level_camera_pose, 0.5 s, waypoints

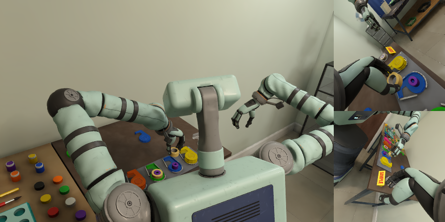R 345 567 920, 0 100 0, -98 0 -18, 30, tips 12 18 105, 18 61 105, 3 60 106. L 67 620 806, 0 100 1, -76 1 -65, 32, tips 13 -15 104, 17 -60 105, 3 -61 106. Base. Camera 689, 3 49 87, 100 -6 0
R586642480500600500402500482030t500500500i500500500m500500500 L517655452500600501424501435032t500500500i500500500m500500500 B500500500

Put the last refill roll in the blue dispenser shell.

Rt500499500m501501500 L518658442500600500424500436018t501483496i500510498m500507498
